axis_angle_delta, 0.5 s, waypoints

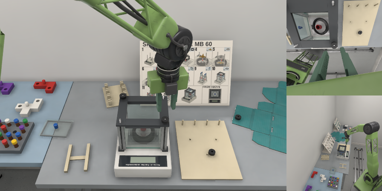R 678 -170 260, 0 0 -100, 72 -69 0, 35. Base. Camera 141 -451 814, 64 44 -64, 56 -83 -1

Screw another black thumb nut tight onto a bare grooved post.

base: 3.0 -4.6 -2.7
